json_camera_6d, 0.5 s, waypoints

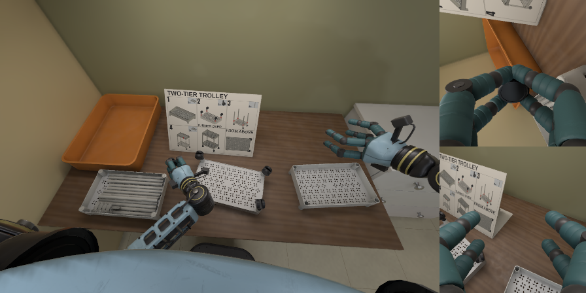R 343 -37 489, -41 -45 80, 89 -37 25, 69, tips 19 -43 131, 19 43 131, -19 43 131, -19 -43 131. L -178 68 661, -56 -39 73, 5 86 50, 0, tips 21 5 126, 19 -4 127, -19 -13 130, -19 16 130. Base. Head 8 56. Camera 749, 0 -56 -83
{"right": {"position": [0.343, -0.037, 0.489], "rotation": [-0.187, -0.813, -0.551, 0.893, -0.374, 0.250], "gripper": 0.069, "thumb": [0.019, -0.043, 0.131], "index": [0.019, 0.043, 0.131], "middle": [-0.019, 0.043, 0.131], "ring": [-0.019, -0.043, 0.131]}, "left": {"position": [-0.178, 0.068, 0.661], "rotation": [0.828, -0.318, 0.461, 0.051, 0.863, 0.503], "gripper": 0.000, "thumb": [0.021, 0.005, 0.126], "index": [0.019, -0.004, 0.127], "middle": [-0.019, -0.013, 0.130], "ring": [-0.019, 0.016, 0.130]}, "base": [0.000, 0.000, 0.000], "head": [0.140, 0.977]}

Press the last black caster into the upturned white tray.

{"right": {"position": [0.343, -0.037, 0.489], "rotation": [-0.188, -0.813, -0.551, 0.893, -0.374, 0.249], "gripper": 0.069, "thumb": [0.019, -0.043, 0.131], "index": [0.019, 0.043, 0.131], "middle": [-0.019, 0.043, 0.131], "ring": [-0.019, -0.043, 0.131]}, "left": {"position": [-0.130, 0.144, 0.643], "rotation": [0.974, -0.179, -0.137, 0.224, 0.831, 0.510], "gripper": 0.000, "thumb": [0.019, -0.013, 0.115], "index": [0.019, 0.026, 0.102], "middle": [-0.019, 0.026, 0.100], "ring": [-0.019, -0.026, 0.100]}, "base": [0.000, 0.000, 0.000], "head": [0.139, 0.977]}
